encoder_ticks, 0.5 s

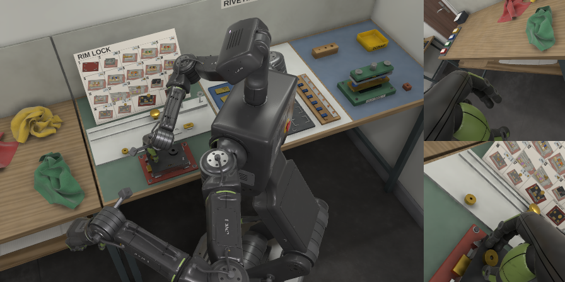R joints 74 4 -104 101 46 -107 139, 402 12 874, 1 0 -100, 78 -63 1, 26, tips 12 26 125, 25 65 125, 6 68 125, -10 43 56, -22 42 51. L joints 87 119 -74 123 95 -63 6, 300 485 1100, 0 -1 -100, -100 0 0, 36, tips 15 -21 125, 24 -72 126, 6 -72 126, -10 -40 66, -22 -39 60. Torso joints 469. Base. Camera -234 861 2169, 27 -59 -76, -92 -39 -2
2885,2093,863,3195,2573,830,3625,26,12,26,125,25,65,125,6,68,125,-10,43,56,-22,42,51,3036,3396,1211,3451,3132,1326,2120,36,15,-21,125,24,-72,126,6,-72,126,-10,-40,66,-22,-39,60,469,0,0,2048

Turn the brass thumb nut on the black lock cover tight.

2996,2259,730,3368,2405,1248,3192,34,14,23,125,24,71,125,6,71,125,-10,42,63,-21,39,59,3036,3397,1209,3449,3132,1327,2118,36,15,-21,125,24,-72,126,6,-72,126,-10,-40,65,-21,-39,59,470,0,0,2048
